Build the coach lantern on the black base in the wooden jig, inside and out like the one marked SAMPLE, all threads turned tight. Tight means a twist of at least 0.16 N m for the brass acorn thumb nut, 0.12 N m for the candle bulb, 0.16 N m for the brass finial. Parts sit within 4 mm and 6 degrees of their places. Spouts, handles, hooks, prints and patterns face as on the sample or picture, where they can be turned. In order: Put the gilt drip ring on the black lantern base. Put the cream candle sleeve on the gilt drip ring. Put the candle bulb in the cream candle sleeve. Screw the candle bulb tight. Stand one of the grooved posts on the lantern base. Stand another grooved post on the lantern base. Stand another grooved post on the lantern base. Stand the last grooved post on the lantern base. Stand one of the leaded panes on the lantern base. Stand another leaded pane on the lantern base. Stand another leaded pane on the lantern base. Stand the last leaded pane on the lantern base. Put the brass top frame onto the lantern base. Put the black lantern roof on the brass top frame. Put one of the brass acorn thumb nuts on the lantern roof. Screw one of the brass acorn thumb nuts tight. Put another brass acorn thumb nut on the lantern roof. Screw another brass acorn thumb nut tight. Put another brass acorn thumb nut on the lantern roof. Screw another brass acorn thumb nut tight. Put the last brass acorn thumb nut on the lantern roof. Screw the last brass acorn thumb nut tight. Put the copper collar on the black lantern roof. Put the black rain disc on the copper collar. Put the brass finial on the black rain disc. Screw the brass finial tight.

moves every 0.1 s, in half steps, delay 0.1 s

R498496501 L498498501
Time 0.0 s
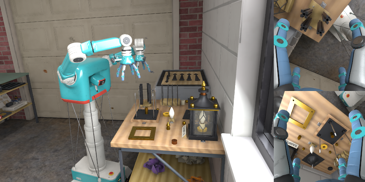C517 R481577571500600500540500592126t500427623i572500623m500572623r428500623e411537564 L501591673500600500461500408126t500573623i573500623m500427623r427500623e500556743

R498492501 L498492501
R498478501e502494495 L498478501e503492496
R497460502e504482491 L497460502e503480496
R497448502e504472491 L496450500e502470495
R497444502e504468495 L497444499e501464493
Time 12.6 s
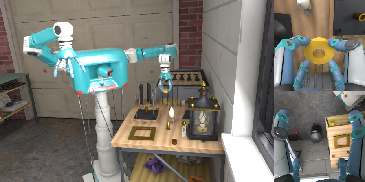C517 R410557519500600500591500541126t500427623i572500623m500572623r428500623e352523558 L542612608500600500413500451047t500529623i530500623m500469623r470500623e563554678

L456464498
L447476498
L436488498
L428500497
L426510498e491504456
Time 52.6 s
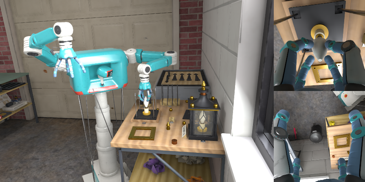C517 R410557519500600500591500541126t500427623i572500623m500572623r428500623e353524558 L507628606500600500590500544031t500522623i522500623m500477623r477500623e559567657

L499498503500504500500t500501500i495500500m500505500r505500500
L498498501500504500500t500501500i494500500m500505500r505500500
L498498501500504500500t500498499i498500499m500502499r502500499
L499498503500512500500t500490497i489500495m500510495r511500495
L501498502500548500500t500484493i480500488m500519489r520500489
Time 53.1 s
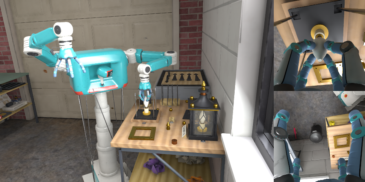C517 R410557519500600500591500541126t500427623i572500623m500572623r428500623e353524558 L507628606500600500591500541025t500521623i519500624m500482624r481500624e559567657

L500498500500588500500t500482491i475500485m500524486r525500485
L498498501500608500500m500523486
L498498501500614500500m500522487r523500486e498492496
L500498500500614500500
L500496500500612500500r522500487
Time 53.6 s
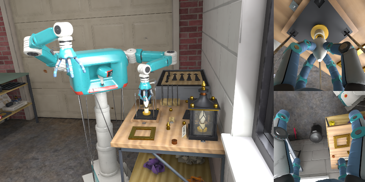C517 R410557520500600500591500541126t500427623i572500623m500572623r428500623e353523558 L507628606500600500595500467021t500518623i518500623m500484622r483500623e559566656

L500496500500614500500
L500496500500614500500
L499496498500612500500e498490496
L499496498500614500500
L499496498501614502500
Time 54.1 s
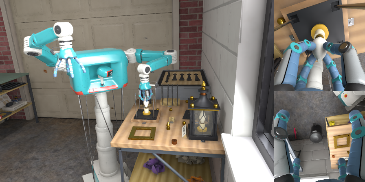C517 R410557520500600500591500541126t500427623i572500623m500572623r428500623e353524558 L507628606501600500520500402021t500518623i518500623m500484622r483500623e559564656

L499496498501612502500
L497496499500612500500
L497496499500614500500e498492496
L497496499500614500500
L497496499501612502500
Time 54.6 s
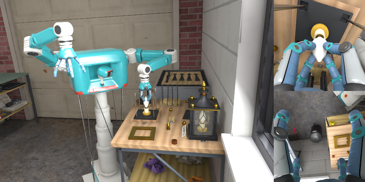C517 R410557520500600500591500541126t500427623i572500623m500572623r428500623e353523558 L507628606501600500425501434021t500518623i518500623m500484622r483500623e559563656

L496496500501614502500
L496496500500614500500
L496494500500614500500e500488496
L496494500500614500500t500483491i477499486r522499487
L496494500500614500500i477499486r523499487
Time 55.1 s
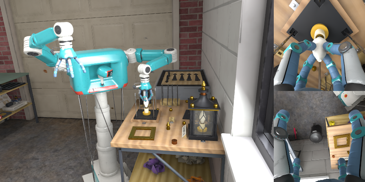C517 R410557519500600500591500541126t500427623i572500623m500572623r428500623e353523558 L507628606500600500405500531021t500518623i517500623m500484622r483500623e559561656

L496494502501612502500i477499487r523499487
L496494502503614501500i477499487r523499487
L496494502500614500500i477499486r523499486
L496494502500614500500i477498486r523498486
L497494503500612500500i477498486r523498486e500492500
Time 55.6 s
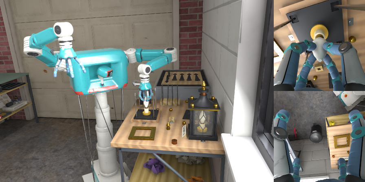C517 R410557519500600500591500541126t500427623i572500623m500572623r428500623e353524558 L507628606500600500480500598021t500518623i517500623m500484622r483500623e558561656

L496494502500612500500t500483490i477498486r523498486
L498494501500606500500i477498486r523498486
L499494503500568500500i477498486r523498486
L499494503500526500500i477498487r523498487
Li477498487r523498487
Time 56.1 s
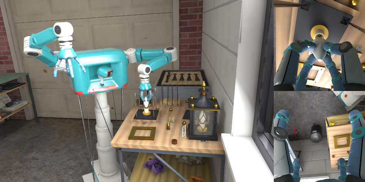C517 R410557519500600500591500541126t500427623i572500623m500572623r428500623e353524558 L507629606500600500564500577021t500518623i517500623m500484622r483500623e558560655

Li477498487r523498487
Li477498487r523498487
Li477498487r523498487
L499492503i477498487r523498487
L497490503i477498487r523498487
Li477498486r523498486
Li477498486r523498486
Li477498486r523498486
Li477497487r523497486
Lt500491495i488499494m500511494r512499494
L499490503500498500500t500499500i499500500m500501500r501500500
L499490503500496500500t500501500i501500500m500499500r499500500
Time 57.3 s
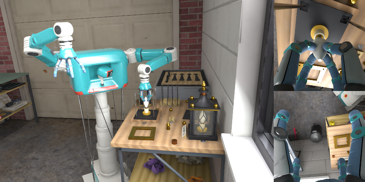C517 R410557519500600500591500541126t500427623i572500623m500572623r428500623e353524558 L507629606500600500566500575021t500518623i517500623m500484622r483500623e558560655

L499492503499496498500t500503500i503500500m500497500r498500500
L499498503499488498500t500504500i504500500m500496500r496500500
L499504503500476500500t500505500i507500500m500493500r494500500
L499504503500450500500e499498498
L501500502500418500500
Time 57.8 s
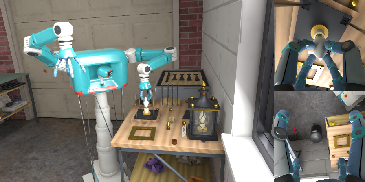C517 R410557519500600500591500541126t500427623i572500623m500572623r428500623e353524558 L507628606500600500558500582030t500523623i521500623m500480623r478500623e558560655

L499498503500396500500
L499498503498388501500
L500498500498388501500m500499500
L501498502500386500500
L499498503500386500500
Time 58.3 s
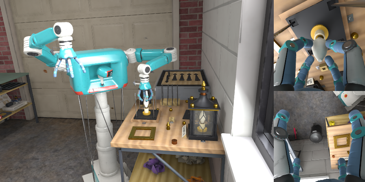C517 R410557519500600500591500541126t500427623i572500623m500572623r428500623e353524558 L507628606500600500471500596036t500525623i525500623m500476623r475500623e559561656

L498496501499388498500e501498497
L498496501499388498500
L499496503498386501500
L499498503498386501500
L501498502500386500500
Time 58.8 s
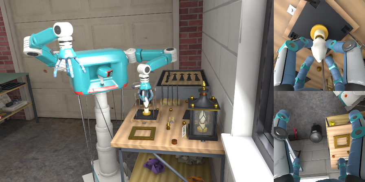C517 R410557519500600500591500541126t500427623i572500623m500572623r428500623e353524558 L507628606500600500403500523036t500525623i525500623m500475623r475500623e559561656

L500498500500388500500
L499498503499386498500e499498498
L499498503499386498500
L499496503497388499500
L501498502498388501500
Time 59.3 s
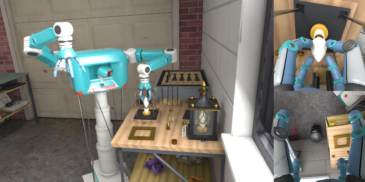C517 R410557519500600500591500541126t500427623i572500623m500572623r428500623e353523558 L507628606500600500431501427036t500525623i525500623m500475623r475500623e559562656

L501498502498386501500
L500496500500386500500
L498496501500386500500e499502498
L498498501499388498500
L499498503499388498500
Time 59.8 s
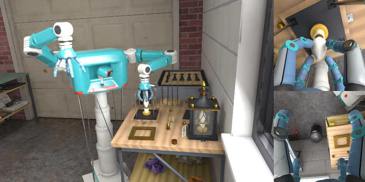C517 R410557519500600500591500541126t500427623i572500623m500572623r428500623e353524558 L507628606500600500528500404036t500525623i525500623m500475623r475500623e559564656

L499498503500386500500
L499498503498386501500
L498496501498388501500e501502502
L498496501500386500500
L501498502500392500500
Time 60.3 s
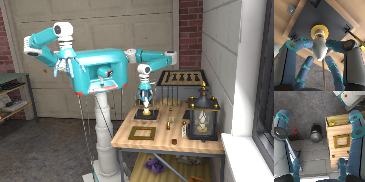C517 R410557519500600500591500541126t500427623i572500623m500572623r428500623e353524558 L507628606500600500597500475036t500525623i525500623m500475623r475500623e559566657

L501498502500406500500
L501498502500434500500
L498498501500468500500
hold
hold
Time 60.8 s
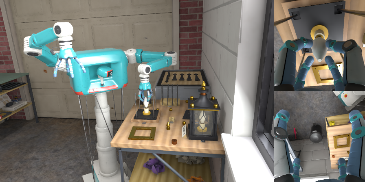C517 R410557519500600500591500541126t500427623i572500623m500572623r428500623e353524558 L507628606500600500590500544036t500525623i525500623m500475623r475500623e559568657

L499496503
Lt500496500i495500500m500504500r506500500
L499496503499502498500
L500498500499504498500t500496501i495500500r506500500
L498498501500506500500t500496500i495500499m500504500r506500499
Lt500495500i495500500m500504501r506500500
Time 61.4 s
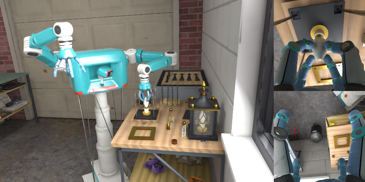C517 R410557519500600500591500541126t500427623i572500623m500572623r428500623e353524558 L507628606501600500590500543029t500521623i521500623m500479623r481500624e559568657

L499498503500504500500t500498500i495500500r501500500
L499498503500504500500t500500499i501500500m500505500
L499498503500504500500t500500499i501500499m500506499
L499498503500528500500m500504499
L501498502500570500500t500492497i489500496m500509496r512500495
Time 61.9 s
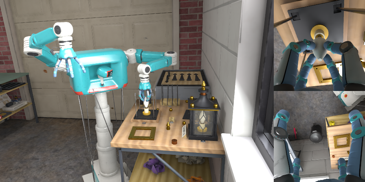C517 R410557519500600500591500541126t500427623i572500623m500572623r428500623e353524558 L507628606500600500593500538024t500520623i519500623m500483624r481500624e559567657

L501498502500600500500t500485494i480500491m500517491r521500490e499486498
L499498503502610499500t500481491i474500486m500524485r526500485
L499498503502612499500t500483491m500524485
L498498501501614502500t500488495i483500492m500517491r518500491
L498498501501614502500
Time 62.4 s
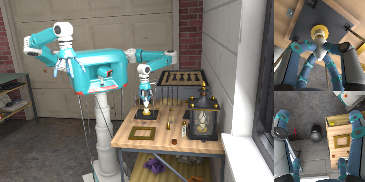C517 R410557519500600500591500541126t500427623i572500623m500572623r428500623e353524558 L507628606500600500586500448020t500518623i517500623m500484623r483500623e559565656

L498496501500614500500t500488494i481500490m500518490r519500490
L498498501500614500500t500486492i478500488m500520488r521500488
L498498501500614500500t500484491i476500486m500522486r523500486
L498496501500612500500t500484491i475500485m500524485r524500485e499492498
L498496501500612500500r524500486
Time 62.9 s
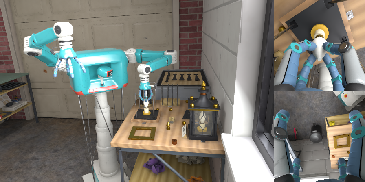C517 R410557520500600500591500541126t500427623i572500623m500572623r428500623e353524558 L507628606500600500498500400020t500517623i517500623m500484623r484500623e559565656

L497496499501614502500
L497496499501614502500
L497496499500614500500e498492496
L496496500500614500500
L496496500500612500500
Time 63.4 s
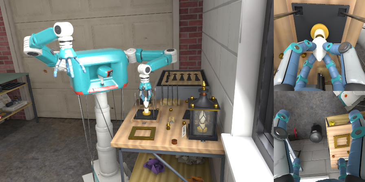C517 R410557520500600500591500541126t500427623i572500623m500572623r428500623e353523558 L507629606500600500413500451020t500517623i517500623m500484623r484500623e559563656

L496496502501612502500
L496496502500614500500
L496496502500614500500e498490496
L496494502500614500500
L496494502503614501500
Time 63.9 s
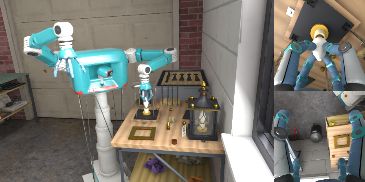C517 R410557519500600500591500541126t500427623i572500623m500572623r428500623e353523558 L507629606500600500414500551020t500517623i517500623m500484623r483500623e559561656

L496494502502614499500
L496494502500614500500
L497494503500612500500
L497494503500612500500
L497494503500612500500e497490497
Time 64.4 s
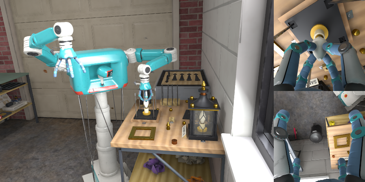C517 R410557519500600500591500541126t500427623i572500623m500572623r428500623e353523558 L507629606500600500500500600020t500517623i517500623m500484623r483500623e558561656

L497494503502614499500
L497494503502588499500
L499494503500544500500
hold
Lt500487494i478500488m500520489r521500489
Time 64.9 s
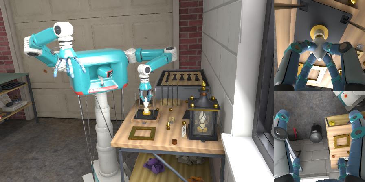C517 R410557519500600500591500541126t500427623i572500623m500572623r428500623e353524558 L507629606500600500566500575020t500517623i517500623m500484623r483500623e558559655

Lt500490495i481500490m500517491r517500491
Lt500495498i490500496m500509496r509500496
L499494503500498500500t500499500i499500500m500501500r501500500
L499494503500496500500t500501500i501500500m500499500r499500500
L499496503500496500500t500502499i502500499m500498499r498500499
L499498503500488500500t500503499i503500499m500497499r497500499
L499500503500476500500t500506499i506500499m500493499r493500499
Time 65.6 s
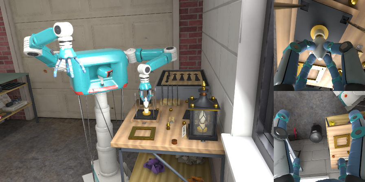C517 R410557519500600500591500541126t500427623i572500623m500572623r428500623e353524558 L507628606500600500563500577025t500520623i519500623m500482623r481500624e558559655

L499500503500450500500t500504500i506500500m500493500
L498498501500418500500r496500500
L500498500500398500500t500501501
L501498502499390498500e499502498
L501498502497388499500
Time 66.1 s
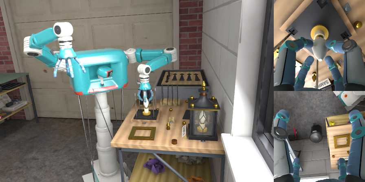C517 R410557519500600500591500541126t500427623i572500623m500572623r428500623e353524558 L507629606500600500503500600036t500525623i525500623m500475623r475500623e558561655

L499498503498386501500
L499498503500388500500
L499496503500388500500e499500498
L498496501498388501500
L500496500497388499500
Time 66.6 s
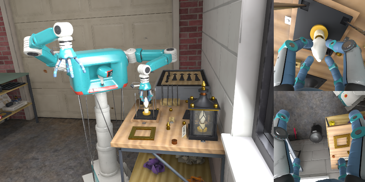C517 R410557519500600500591500541126t500427623i572500623m500572623r428500623e353524558 L507629606500600500415500553037t500525623i525500623m500475623r475500623e558561656

L501498502499388498500
L499498503500388500500
L499498503498388501500e502504504
L499498503498386501500
L501498502500386500500
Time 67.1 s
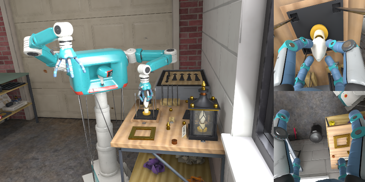C517 R410557519500600500591500541126t500427623i572500623m500572623r428500623e353523558 L507629606500600500411500454037t500525623i525500623m500475623r475500623e559563656

L500498500500388500500
L498496501499404498500e498500496
L499496503499428498500
L499496503500458500500
L498498501500482500500
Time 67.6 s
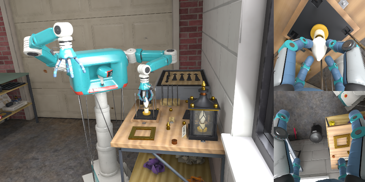C517 R410557519500600500591500541126t500427623i572500623m500572623r428500623e353524558 L507629606500600500475500403037t500525623i525500623m500475623r475500623e559564656

hold
hold
L501496502
Lt500494500i496500501m500504500r505500500
L499496503498502501500
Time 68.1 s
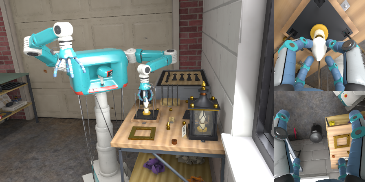C517 R410557519500600500591500541126t500427623i572500623m500572623r428500623e353524558 L507629606500600500479500402037t500525623i525500623m500475623r475500623e559564656

L498498501500504500500t500494500i496500500m500505500r505500500
L500498500500506500500t500494500i494500500m500505500r505500500
Lt500495500i494500500m500505500r505500500
L499498503500504500500t500498500m500505500r505500500
L500498504500504500500t500500499i499500499m500500499r503500500
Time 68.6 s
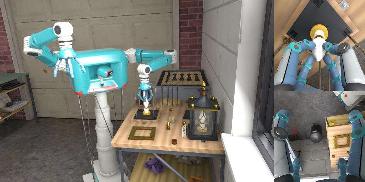C517 R410557519500600500591500541126t500427623i572500623m500572623r428500623e353524558 L507629606500600500476500403023t500517624i519500624m500480623r482500623e559564656

L499498503500504500500t500492496i490500495m500509496r509500496
L499498503500522500500t500485492i481500489m500518490r517500490
L499498503500552500500t500481490i474500485m500524487r524500485
L499498503500580500500i475500486
L499498503500600500500i476500486
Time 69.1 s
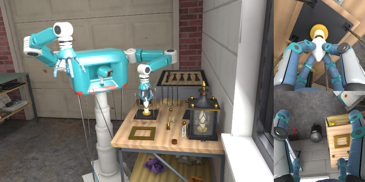C517 R410557519500600500591500541126t500427623i572500623m500572623r428500623e353524558 L507629606500600500450500413020t500515623i517500623m500482622r484500623e559564656

L499498503500610500500
L501498502500614500500e500492500
L501496502502614499500
L501496502502612499500
L500496500500614500500
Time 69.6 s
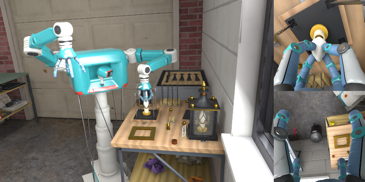C517 R410557519500600500591500541126t500427623i572500623m500572623r428500623e353524558 L507629606500600500400500496020t500515623i517500623m500482622r484500623e559562656

L500496500500614500500
L500496500500606500500e498490496
L500496500500596500500
L498496501500570500500
L500498500500534500500
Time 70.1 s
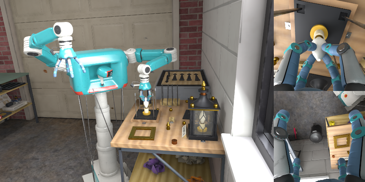C517 R410557520500600500591500541126t500427623i572500623m500572623r428500623e353524558 L507629606500600500438501578019t500515623i516500622m500482622r484500623e559561656

hold
Li478500487
hold
Lt500492496i488500495m500512495r512500494
Lt500499500i499500500m500501500r501500500
Lt500501500i501500500m500499500r499500500
L498500501t500502500i503500500m500497500r498500500
Lt500503499i504500499m500496499r497500499
Lt500509500i508500500m500491500r492500500
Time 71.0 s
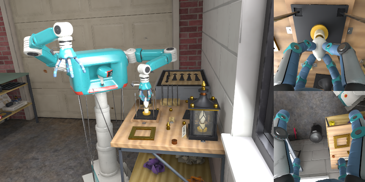C517 R410557520500600500591500541126t500427623i572500623m500572623r428500623e353524558 L507628606500600499445501583023t500517623i518500623m500481623r481500623e559561656

Lt500510500r491500500
Lt500507500i506500501m500495501r493500501
Lr497500501
hold
L501490502
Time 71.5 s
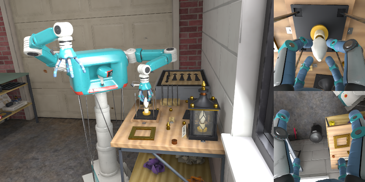C517 R410557519500600500591500541126t500427623i572500623m500572623r428500623e353524558 L507629606500600500445500583041t500527623i526500623m500473623r473500623e558561656

L501476502
L498456501r500500499
L498436501
L499426503
L499424503
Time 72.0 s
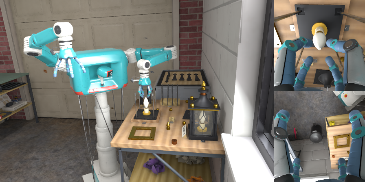C517 R410557519500600500591500541126t500427623i572500623m500572623r428500623e353524558 L507618606500600499445501583041t500527623i526500623m500473623r473500623e559557656

L499436503
L498454501
L498472501
hold
L501496502
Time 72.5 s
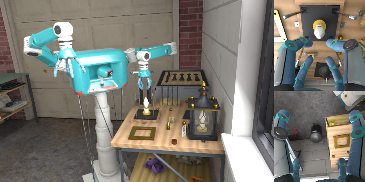C517 R410557519500600500591500541126t500427623i572500623m500572623r428500623e353524558 L507606606500600500445500583041t500527623i526500623m500473623r473500623e558550658

hold
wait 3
L498500501
hold
L500500500
hold
